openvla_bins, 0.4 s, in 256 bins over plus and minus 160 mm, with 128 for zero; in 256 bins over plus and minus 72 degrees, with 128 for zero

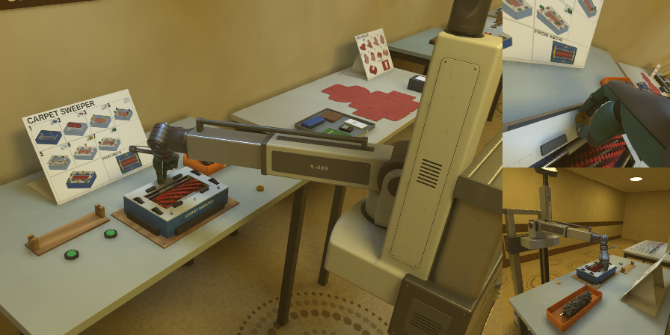R -300 36 1628, -9 88 46, -2 -47 88, 19, tips 15 30 121, 24 64 123, 6 64 122, -8 28 65, -17 31 57. Base. Camera 912, 8 -88 -48

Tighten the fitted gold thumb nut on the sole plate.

128 128 128 122 202 169 38 124 105 138 130 140 131 129 139 133 128 128 130 128 128 128 128 128 128
